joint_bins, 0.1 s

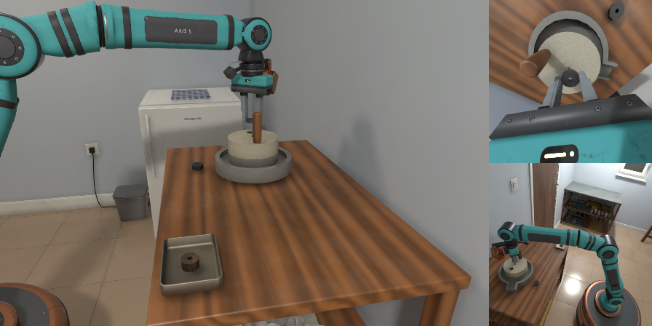R joints -4 22 70 0 87 -35, 880 57 963, 0 0 -100, -62 78 1, 33. Camera 537 -803 1185, 32 87 -37, 94 -35 -1

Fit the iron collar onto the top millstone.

128 128 128 128 128 128 1
